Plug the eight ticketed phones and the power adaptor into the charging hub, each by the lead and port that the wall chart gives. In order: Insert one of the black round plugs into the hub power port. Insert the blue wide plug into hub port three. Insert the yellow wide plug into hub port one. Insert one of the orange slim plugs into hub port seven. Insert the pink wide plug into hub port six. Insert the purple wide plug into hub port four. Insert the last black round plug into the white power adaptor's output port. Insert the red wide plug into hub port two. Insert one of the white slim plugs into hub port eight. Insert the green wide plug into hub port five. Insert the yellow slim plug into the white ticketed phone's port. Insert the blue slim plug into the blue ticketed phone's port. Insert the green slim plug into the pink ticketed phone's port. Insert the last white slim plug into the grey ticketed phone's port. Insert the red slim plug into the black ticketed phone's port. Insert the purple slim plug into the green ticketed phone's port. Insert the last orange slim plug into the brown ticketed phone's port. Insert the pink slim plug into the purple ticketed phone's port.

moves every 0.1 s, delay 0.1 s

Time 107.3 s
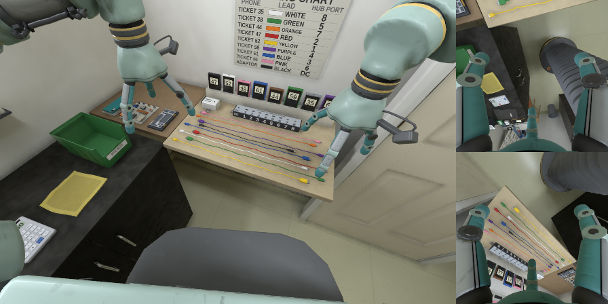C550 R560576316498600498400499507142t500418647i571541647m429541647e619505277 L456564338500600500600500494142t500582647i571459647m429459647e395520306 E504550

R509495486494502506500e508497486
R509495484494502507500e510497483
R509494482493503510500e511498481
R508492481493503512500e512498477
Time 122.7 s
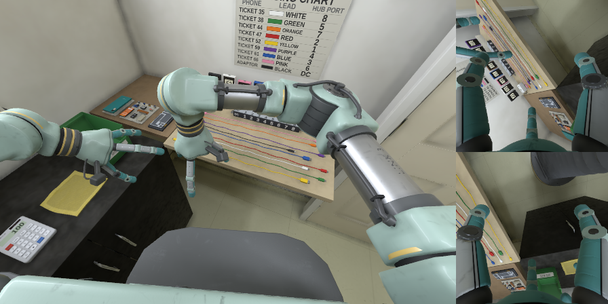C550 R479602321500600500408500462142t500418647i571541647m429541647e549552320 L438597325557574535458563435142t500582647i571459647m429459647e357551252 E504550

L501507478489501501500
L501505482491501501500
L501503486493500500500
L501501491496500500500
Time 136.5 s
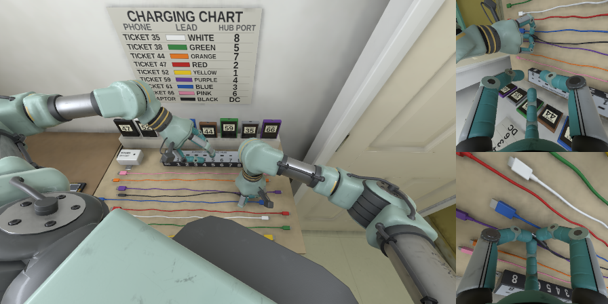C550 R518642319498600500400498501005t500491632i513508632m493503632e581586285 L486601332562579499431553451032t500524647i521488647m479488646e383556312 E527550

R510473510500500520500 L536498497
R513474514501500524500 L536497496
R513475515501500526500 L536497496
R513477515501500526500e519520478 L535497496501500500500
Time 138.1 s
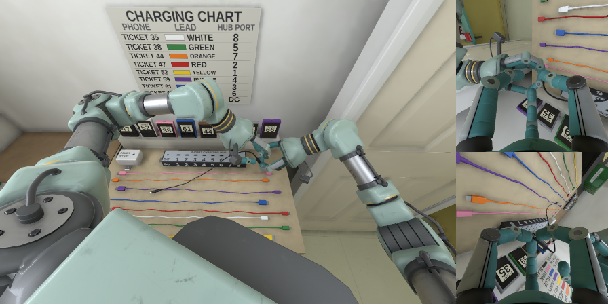C550 R527618335421562501438421501005t500491632i513508632m493503632e595599269 L522599331562579499431554451032t500524647i521488647m479488646e418569337 E527550

R501499498
L501500500498500501500t500498500i497502499m502501500
L500501503495501502500t500493498i491505496m508505497
L499503506491502502500t500498499i497502499m502501499
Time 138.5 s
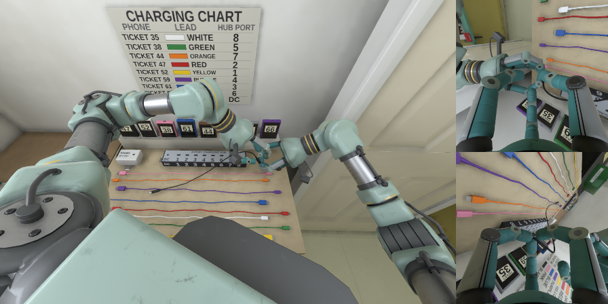C550 R527618335421562501438421501005t500491632i513508632m493503632e595599269 L522600331561579497431552450027t500522646i518490646m481489646e418569337 E527550

L498505509487503502500t500493497i491505496m508505496
L498507511484503502500t500502501i503498502m497499502
L498508512483503502500t500497499i497501499m503502499
L499507512483503502500t500495498i494504497m507504497
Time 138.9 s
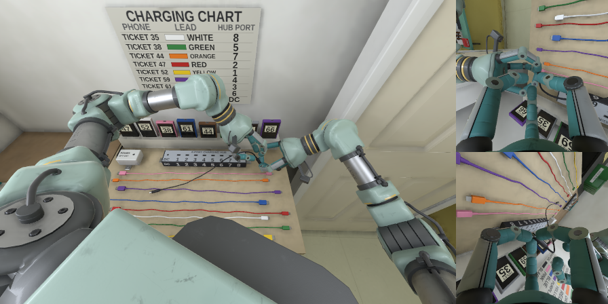C550 R527618335421562501438421501005t500491632i513508632m493503632e595599269 L521602335559579481428541444020t500519645i515491645m484491645e418570337 E527550

L499507511484503502500t500502501i503498501m498499501
L500508508487502502500
L501512502
L503513498497501501500i503498502
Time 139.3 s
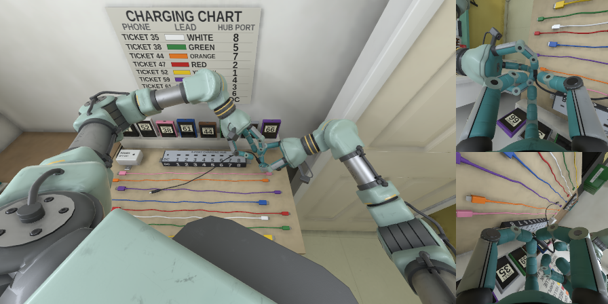C550 R527618335421562501438421501005t500491632i513508632m493503632e595599269 L520606338556576467425530440023t500520646i517490646m483491646e420571338 E527550

L505512495m499499501
L505508495
hold
hold
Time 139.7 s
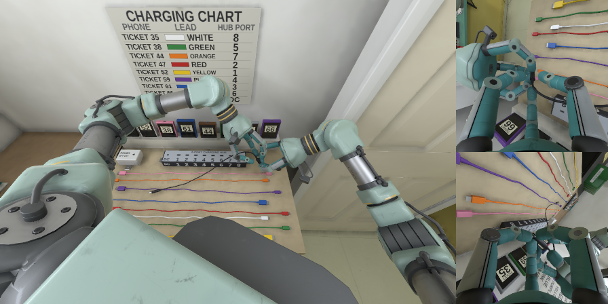C550 R527618335421562501438421501005t500491632i513508632m493503632e595599269 L522609337556576466425529441025t500521646i518489647m482490647e422574338 E527550

hold
Lt500497500i496503500m504502500
Lt500496500i495503500m505502500
Lm505502500
Lt500496501i495503500m505503500
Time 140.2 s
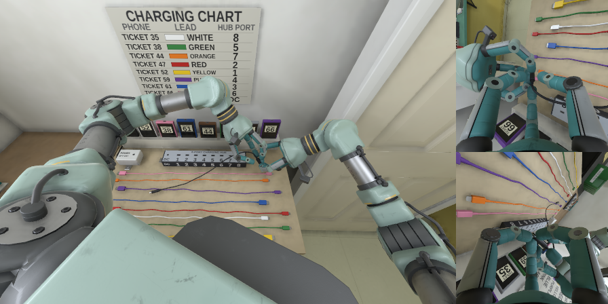C550 R527618335421562501438421501005t500491632i513508632m493503632e595599269 L522609337556576466425529441018t500518646i515492647m485491647e422574338 E527550

Lt500496501i495503500m505503500
Lt500495500i495503500m505503500
Lt500494500i495503500m505503500
Lt500494500i495503500m505503500
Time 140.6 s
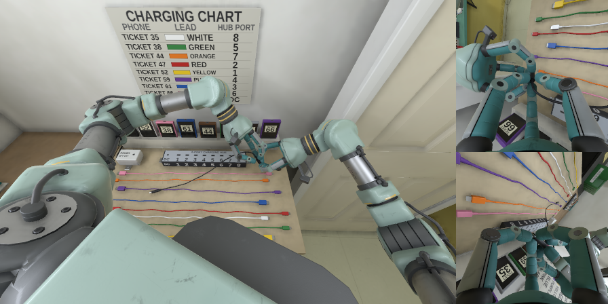C550 R527618335421562501438421501005t500491632i513508632m493503632e595599269 L522609337556576466425529441007t500513647i509495647m491494647e422574338 E527550

Lt500495499i495503499m501501499
Lt500497498i495503497m505503497
Lt500494496i492505494m509505494
Lt500493496i491506494m510506495
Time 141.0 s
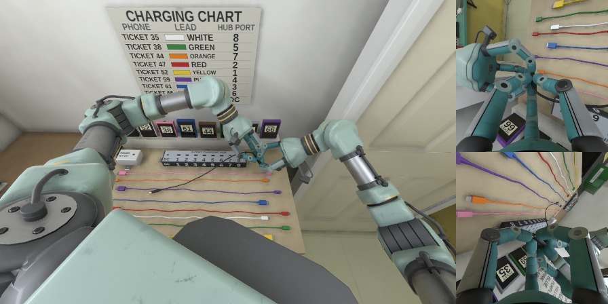C550 R527618335421562501438421501005t500491632i513508632m493503632e595599269 L522609337556576466425529441002t500510647i507496647m492495647e422574338 E527550

Lt500492497i490506495m510506495
Lt500492496i490506494m511506494
Lt500491496i488507493m512507493
Lt500490495m513507492
Ri497499499 Li487507492m513508492
Rt500501500i499500500m501500500
Rt500499500i501500500m499500500
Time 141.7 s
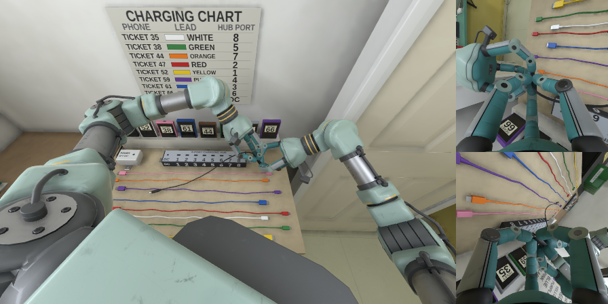C550 R527618335421562501438421501005t500491632i513508632m493503632e595599269 L522609337556576466425529441000t500509647i506496647m493496647e422574338 E527550

Rt500498500i502501500m498501500
Rt500496500i503502500m497502500
Rt500495500i504502500m496503500
Rt500491500i506504500m492506500
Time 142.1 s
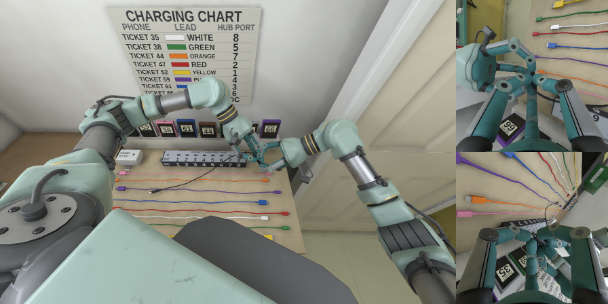C550 R527618335421562501438421501012t500487632i516509633m490505632e595599269 L522609337556576466425529441000t500509647i506496647m493496647e422574338 E527550

Ri503502500
Ri500501500
Ri498499500
hold
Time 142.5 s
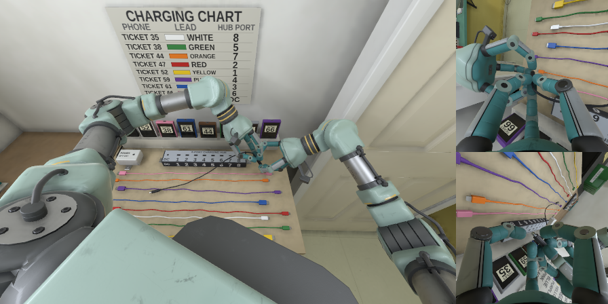C550 R527618335421562501438421501024t500480632i518511632m483510632e595599269 L522609337556576466425529441000t500509647i506496647m493496647e422574338 E527550

R503496498
R507494498 L500498499500499500500
R515493497 L494497500500496502500
R521494495 L486495502499491504500
R523495494 L470492506498483509500
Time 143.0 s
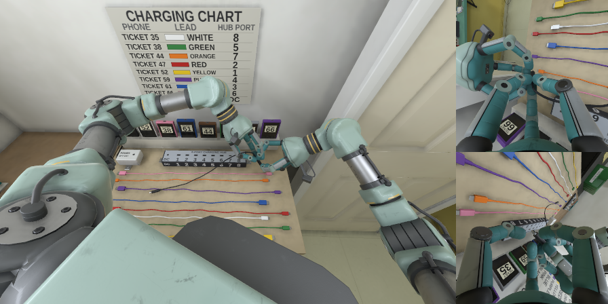C550 R530617334421562501438421501024t500480632i518510632m483510632e598597268 L521609337556576467426528439000t500509647i506496647m493496647e420572337 E527550

R521497493 L457489509497476513500
R513498493500500498500 L448487512497471516500
R506500493500500495500 L445487513497470517500t500489494i485508491m515509491
R500501490500500489500 L445488513497469517500t500487493i484509489m516510489
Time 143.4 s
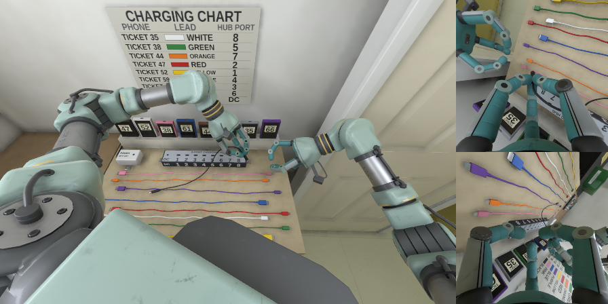C550 R536616333422563501438422501024t500480632i518510632m483510632e601596266 L506606341551584480443516419000t500509647i506496647m493496647e406563333 E527550

R499503486500501483500 L444490514496470516500t500486492i482510488m518510488
R498504483500501479500 L442492515496470516500
R498505482499501478500e504485507 L440495516496472515500
R497505482499501478500 L438498516497473515500
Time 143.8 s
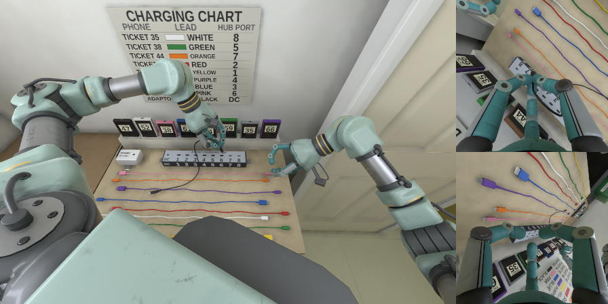C550 R536618328436577502423436502024t500480632i518510632m483510633e604592267 L485604347539592493475503403000t500509647i506497647m493496647e395555326 E527550

R497505482499501478500 L437500516497474514500
R497505482499500478500 L437501516497475514500t500490495i487507492m513508492
R498505482499500478500 L437502516497475514500
R498505482499500479500 L438503516497475514500
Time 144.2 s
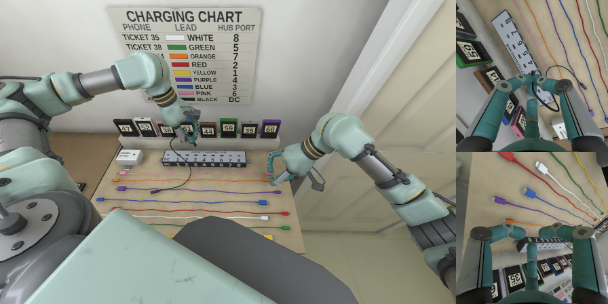C550 R536621323459591501409459503024t500480632i518510632m483510633e605585271 L463604353525597499506498400000t500509647i506496647m493496647e387551318 E527550

R498505482499501479500 L440506516497475514500
R497505481499501478500 L450518514497476514500i486508491m514508491
R497505482499501478500 L462532510498478513500t500488494i485509490m516509490
R498505485499501482500 L479539505499482510500t500487493i484509489m516509489
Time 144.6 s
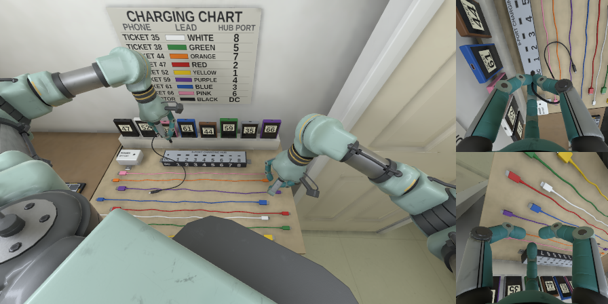C550 R536623317484599501401484504024t500480632i518510632m483510633e602575278 L442609359508600500536497407000t500509647i506497647m493496647e383551314 E527550

R499504488500500486500 L491535501499488507500m517510489
R500501492500500492500 L499522499500494504500t500486493i483510488m518510488
hold
hold
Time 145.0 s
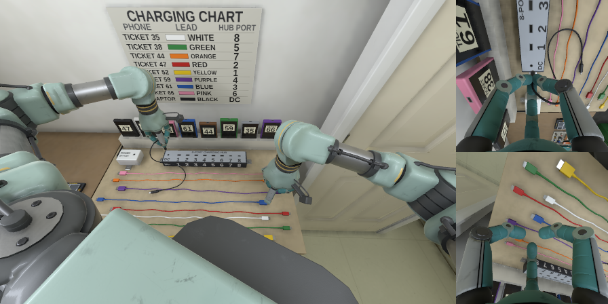C550 R536625313500600501400500505024t500480632i518510632m483510633e599570282 L438620360500600499549499413000t500509647i506497647m493496647e385553315 E527550

R500499498
Lt500488494i485509490m515509490
Lt500490495i487507492m513508492
hold
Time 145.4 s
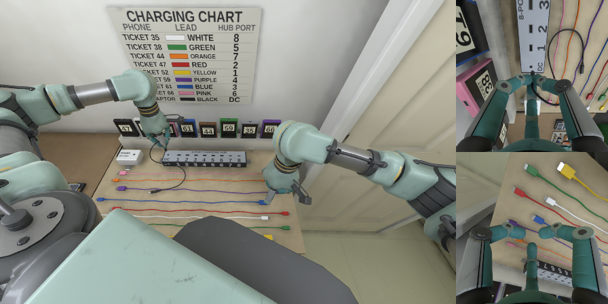C550 R536625313500600500400500505024t500480632i518510632m483510633e599570282 L438620360500600500549500413000t500509647i506496647m493496647e384553315 E527550

hold
Li487508492
R500499498
hold
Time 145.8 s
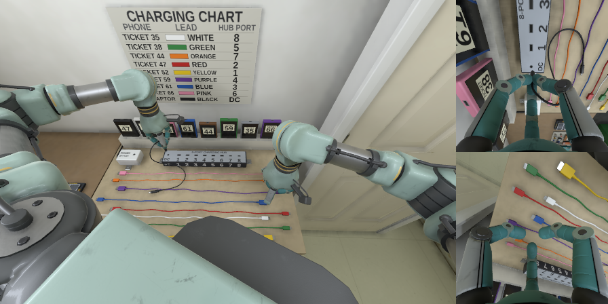C550 R536625313500600500400500505024t500480632i518510632m483510633e599570282 L438620360500600500549500413000t500509647i506496647m493496647e385553315 E527550

hold
R500499499
hold
hold
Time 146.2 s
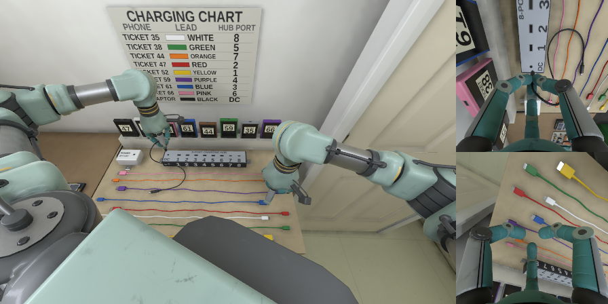C550 R535625313500600500400500505024t500480632i518510632m483510633e598570282 L438620360500600500549500413000t500509647i506496647m493496647e385553315 E527550

hold
hold
hold
hold
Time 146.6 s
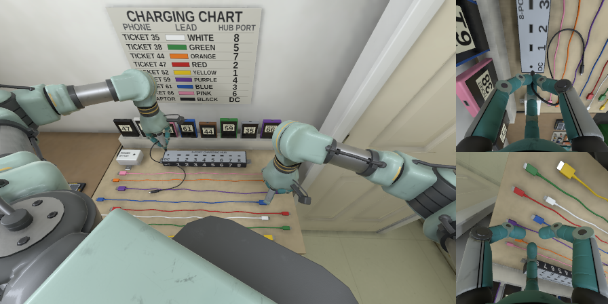C550 R535625313500600500400500505024t500480632i518510632m483510633e598570282 L438620360500600500549500413000t500509647i506496647m493496647e385553315 E527550

hold
L500503499501499500500
L500507500502499499500
L500510500
